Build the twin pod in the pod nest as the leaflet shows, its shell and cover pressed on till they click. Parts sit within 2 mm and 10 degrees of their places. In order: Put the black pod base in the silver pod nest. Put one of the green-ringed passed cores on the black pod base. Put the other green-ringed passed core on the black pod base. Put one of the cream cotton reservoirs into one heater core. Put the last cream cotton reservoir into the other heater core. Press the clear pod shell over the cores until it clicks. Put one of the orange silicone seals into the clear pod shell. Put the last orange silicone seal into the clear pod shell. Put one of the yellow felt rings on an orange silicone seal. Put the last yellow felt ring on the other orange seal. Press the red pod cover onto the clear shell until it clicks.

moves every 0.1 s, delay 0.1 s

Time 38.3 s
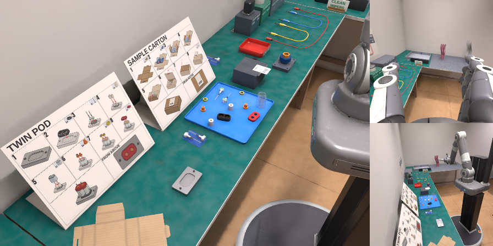C543 R686605556546508588589495454153t500408676i530590678m500590678r470590678e620519449

hold
Ri500503499r500503499
Ri500513494r500513494
Ri500520490r500520490
Ri500528483r500528483
Ri500522485r500522485
Ri500512491r500512491
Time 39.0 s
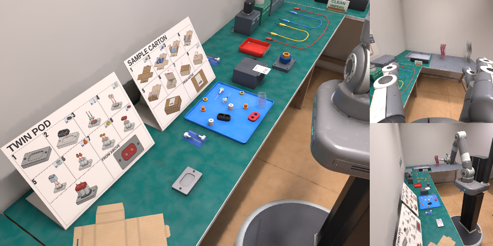C543 R686605556546508588589495454153t500407676i530615665m500590678r470615665e620519449

Ri500506495r500506495
Ri500503497r500503497
Rt500501500m500499500
R496502499t500509500m500491500
R490505497t500512500m500488500
R482509495t500511499m500489499
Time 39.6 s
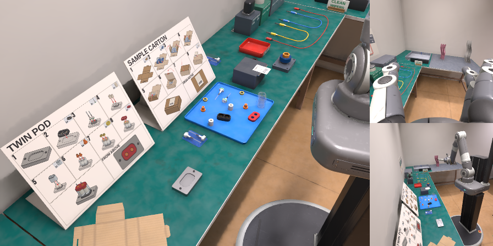C543 R686605556546508588589495454153t500410676i530621660m500587679r470621660e620519449

R476512495499500500500t500509499m500490499
R469515496498500501500t500507500m500489500
R462518497497500501500t500507500m500488500
R457521498497500501500t500507500m500488500
R455522499496500502500t500507500m500488500
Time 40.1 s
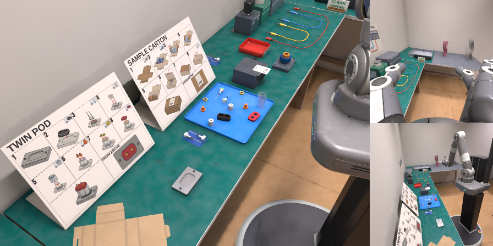C543 R671613554546511588589495454120t500425676i530621660m500568678r470621660e616519450

R455523500494500502500t500508500m500488500
R454523500494499502500t500508499m500488500
R453522501494499503500t500509499m500488500
R454522501493500503500t500509500m500495500
R454522501492500503500t500509500m500495500
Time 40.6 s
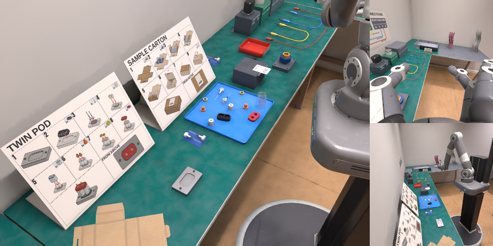C543 R645626554545521587589494456091t500436676i530621660m500550678r470621660e607521453

R454522501492499503500t500510500m500496500
R454522500491499503500t500510500
R455522499491499504500t500510500e488503503
R455522498491499504500t500503500i500503497m500493499r500503497
R455523497490499504500t500513499i500500499m500477496r500500499
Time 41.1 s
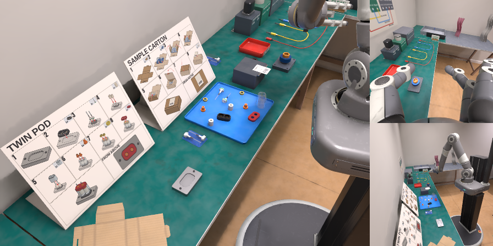C543 R619638554542537583590492457073t500449676i530621660m500544678r470621660e598523456

R455523495490499504500t500502500i500504497m500497500r500504497
R456523493490499504500t500503500m500507501
R457523491489499505500i500508493r500508493
R457523489489498505500i500505496r500505496
R458523486489498504500i500502498r500502498e491505505
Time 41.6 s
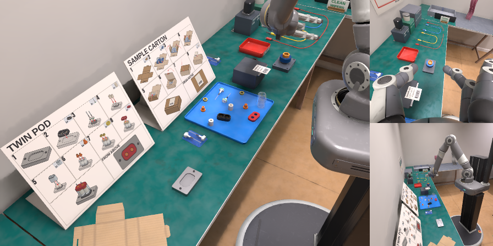C543 R595652550538555574591492460064t500455676i530623659m500541678r470623659e589526458

R459523484489498505500e492506506
R462524482489499505500e491506505
R463523479489499505500e491507505
R463523476489498505500e492506505
R465523474489498505500e492506505
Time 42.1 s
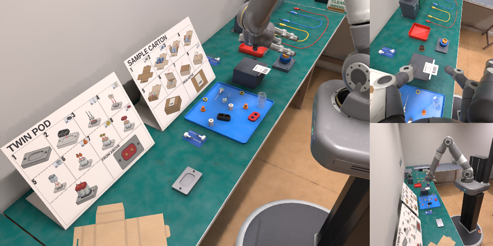C543 R572666540531572562593492464066t500454676i530625657m500543678r470625657e583530461

R467524472489498505500e492507506
R468523470490498505500e493508506
R470523468490499505500
R472523467489499505500
R473523466490498504500
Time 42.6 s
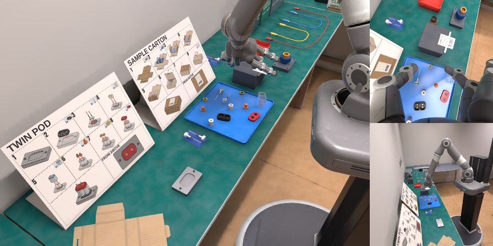C543 R553679524522585548595494468066t500454676i530625657m500543678r470625657e578534464

R474524464490498504500
R477524463491498505500
R479523464491499505500e493511509
R483522467492499504500e493512510
R486521471493499503500
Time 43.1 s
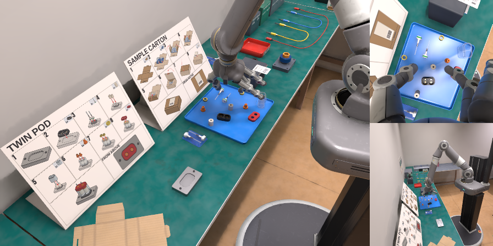C543 R538694501513594531596496472066t500454676i530625657m500543678r470625657e571541468

R490519476495499502500
R493517481496499502500
R497514488
R500511494
R500508498
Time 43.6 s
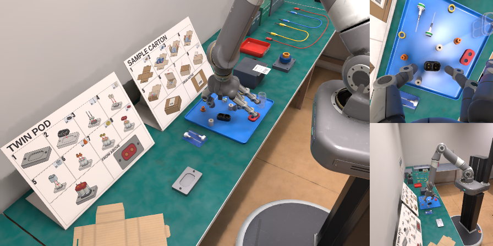C543 R534703491510596525596497473066t500454676i530625657m500543678r470625657e566545470

hold
hold
hold
R500500499
R502503498
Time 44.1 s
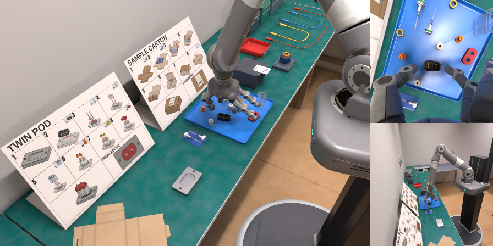C543 R534705491509597524596497474066t500454676i530625657m500543678r470625657e565546470

R504506498
R503510498
R501512498
R500512499500501500500
R500509500
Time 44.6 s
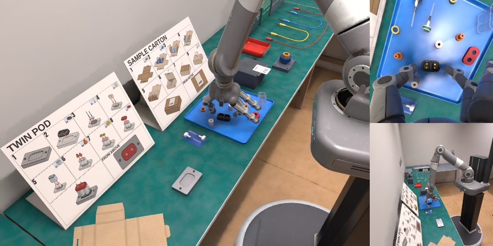C543 R535709490509597524596497474066t500454676i530625657m500543678r470625657e562549471

R500507500
R500505500
hold
hold
hold
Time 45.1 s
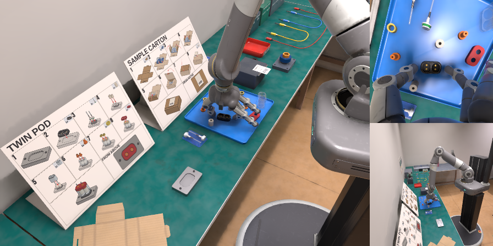C543 R535712490509597524596498473065t500455676i530625657m500543678r470625657e560552472

Rt500499500
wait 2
Rt500505500m500495500
hold
Rm500495500
Rt500505500m500495500
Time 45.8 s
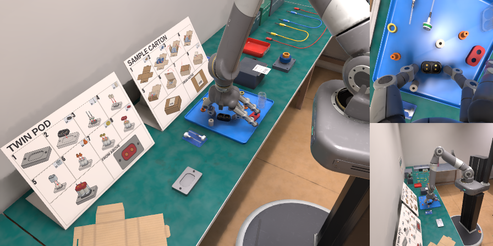C543 R535712490509597524596498473059t500457676i530625657m500539678r470625657e560552472

Rt500505500m500495500
Rm500495500
Rt500505500m500495500
Rt500505500m500495500
Rt500505500m500495500
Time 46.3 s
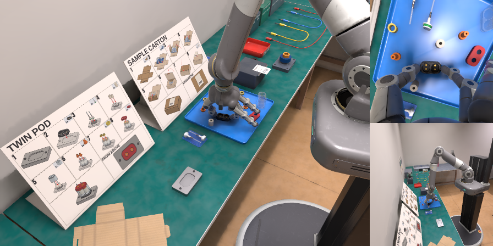C543 R535712490509597524596498473048t500461676i530625657m500533678r470625657e560552472

Rt500501500m500498500
Rt500504499i500497503m500494498r500497503
Ri500493506m500493498r500493506
Rt500506499i500493506m500492498r500493506
Ri500494505r500494505
R501500500i500494505r500494505
R501499500i500495504r500495504
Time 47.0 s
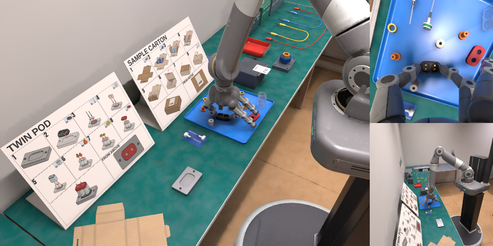C543 R535712490509597524596498473046t500462676i530617663m500531678r470617663e560551472

R501496500i500497502r500497502
R500493500
R500489500t500507499i500499501m500491498r500499501e509492500
R500485500i500494504m500490498r500494504
R500478500
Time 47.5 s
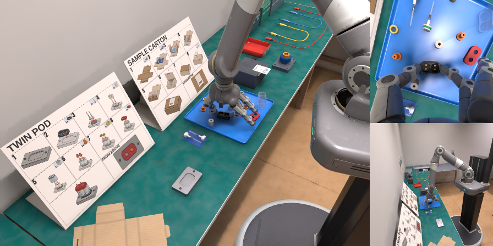C543 R535708490510597524596497473045t500463676i530613667m500531678r470613667e564548471

R500471500
R497470493499497500500i500495503r500495503
R492475481498491500500
R487483472498486500500i500495502r500495502
R484490466498484500500
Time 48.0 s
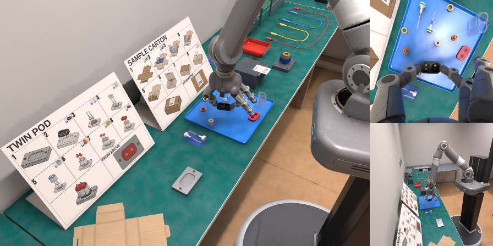C543 R533694484507597524598497482045t500463676i530605672m500531678r470605672e571537464

R483494465498484500500i500496502r500496502e496495490
R483496464498484500500i500494503r500494503e494498492
R483498464499484500500e492499492
R483499464499483500500
R484500464499483501500i500497501r500497501
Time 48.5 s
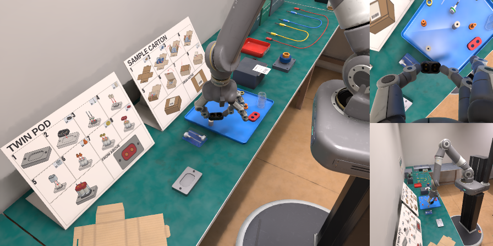C543 R523691464500597522599497514045t500463676i530597676m500531678r470597676e567536458

R484501464499483501500
R484502464499484500500
R483502464499484501500
R483503465500483501500e485506493
R484504465500483501500e484508494
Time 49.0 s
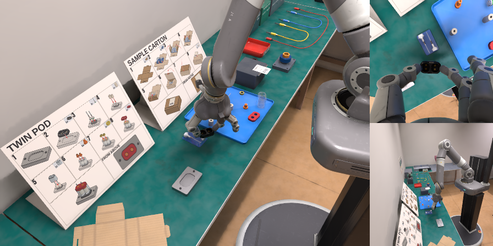C543 R514692444492598520589498545045t500463676i530594676m500531678r470594676e559537453

R483505465500484501500e483508491
R483506464501484501500e481510490
R484507464501484501500
R485509467501484501500
R486511470501486501500
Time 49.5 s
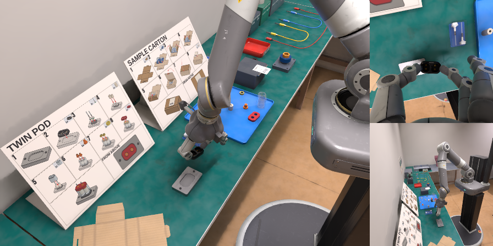C543 R505695426485597518573498568045t500463676i530594676m500531678r470594676e550542448

R488512473501488501500
R490513479501490502500
R493515486500493501500e485517498
R496515492500496501500e488516502
R498512496e491512501
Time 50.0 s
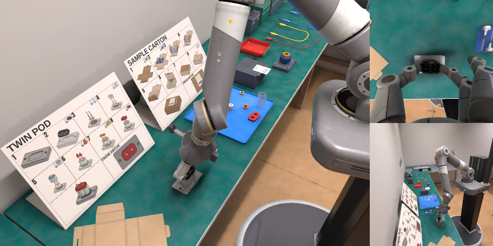C543 R499703413480597516556497583045t500463676i530594676m500531678r470594676e538552444

R500508499e495507501
R501503500500500500500e498503501
hold
hold
hold
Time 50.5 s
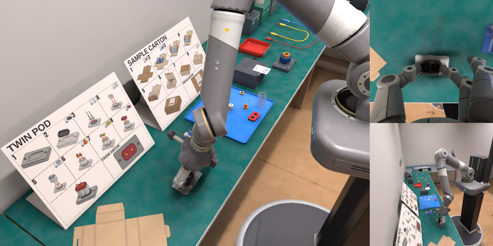C543 R499706412479596516555498583045t500463676i530594676m500531678r470594676e537554444

R501500502500499500500
R501501504501499499500
R501503503
R500504501
R500504500
R500503500
